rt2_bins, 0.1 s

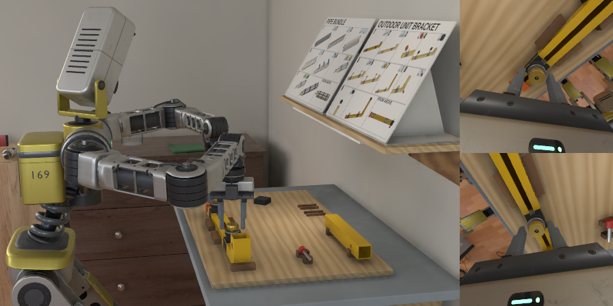R 412 -170 885, 0 0 -100, 98 -18 0, 43. L 412 91 886, 0 0 -100, -86 -52 0, 43. Base. Camera 132 -1800 1431, 16 96 -21, 99 -17 -1

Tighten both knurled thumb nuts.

0 128 128 129 128 128 169 155 128 128 128 130 129 169 155 128 128 128
